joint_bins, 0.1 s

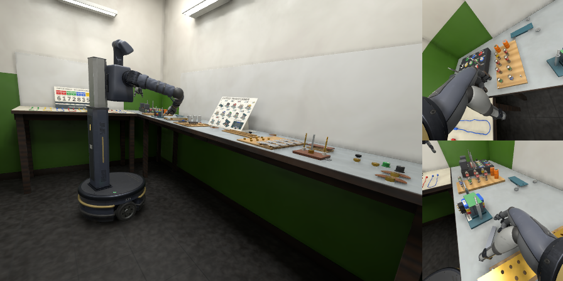R joints 72 43 -89 93 112 -35 7, 517 -34 870, -39 51 -76, 80 60 0, 65, tips 15 -8 124, 15 101 125, 7 44 74, -10 40 66, -21 39 59. L joints 67 90 -53 125 73 -75 45, 454 395 1027, 0 0 -100, -99 -15 0, 62, tips 15 5 125, 15 -99 126, 6 -44 74, -10 -40 66, -21 -39 60. Torso joints 651. Base. Camera -721 -1656 1025, 76 62 -19, 64 -76 8

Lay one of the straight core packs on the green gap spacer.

128 128 128 128 128 128 127 173 128 128 128 128 128 128 128 128 128 128 128 128 128 128 128 128 128 128 128 128 128 128 163 128 128 128 128 128 128 128 128 128 128 128 128 128 128 128 128 128 128 128
